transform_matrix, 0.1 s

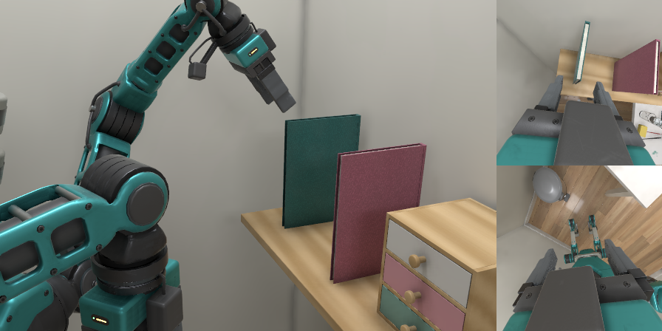R 346 8 1136, 0 0 -100, 0 -100 0, 94. L 307 495 1332, 43 40 -81, 68 -73 1, 60. Camera 618 -336 1522, -38 86 -33, 91 40 0
right matrix: 1.000 0.001 0.000 0.346 0.001 -1.000 0.001 0.008 0.000 -0.001 -1.000 1.136; gripper: 0.094
left matrix: 0.587 0.685 0.432 0.307 0.559 -0.729 0.396 0.495 0.586 0.009 -0.810 1.332; gripper: 0.060

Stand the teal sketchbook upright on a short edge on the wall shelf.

right matrix: 1.000 0.001 0.000 0.346 0.001 -1.000 0.002 0.008 0.000 -0.002 -1.000 1.136
left matrix: 0.586 0.685 0.433 0.299 0.558 -0.729 0.397 0.488 0.587 0.009 -0.810 1.347
